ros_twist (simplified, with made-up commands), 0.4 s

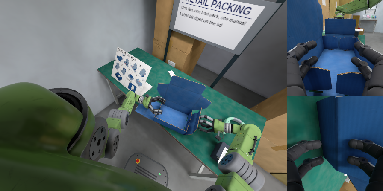R 506 -187 84, 1 87 -50, 1 50 87, 47, tips 19 -31 131, 18 31 130, -18 31 131, -18 -31 130. L 504 80 106, 9 -100 0, -100 -9 -1, 74, tips 18 45 147, 18 -45 147, -18 -46 146, -18 45 147. Base. Camera 93 31 793, 52 26 -81, 44 -90 0

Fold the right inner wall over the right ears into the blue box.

right_twist: {linear: {x: -0.054, y: 0.139, z: 0.006}, angular: {x: -0.07, y: 0.00, z: 0.00}}
right_gripper: {position: 0.047}
right_thumb: {thumb_x: 0.000, thumb_y: 0.000, thumb_z: 0.000}
right_index: {index_x: 0.000, index_y: 0.000, index_z: 0.000}
right_middle: {middle_x: 0.000, middle_y: 0.000, middle_z: 0.000}
right_ring: {ring_x: 0.000, ring_y: 0.000, ring_z: 0.000}
left_twist: {linear: {x: 0.000, y: 0.000, z: 0.000}, angular: {x: 0.00, y: 0.00, z: 0.00}}
left_gripper: {position: 0.075}
left_thumb: {thumb_x: 0.000, thumb_y: 0.000, thumb_z: 0.000}
left_index: {index_x: 0.000, index_y: 0.000, index_z: 0.000}
left_middle: {middle_x: 0.000, middle_y: 0.000, middle_z: 0.000}
left_ring: {ring_x: 0.000, ring_y: 0.000, ring_z: 0.000}
cmd_vel: {linear: {x: 0.000, y: 0.000}, angular: {z: 0.000}}
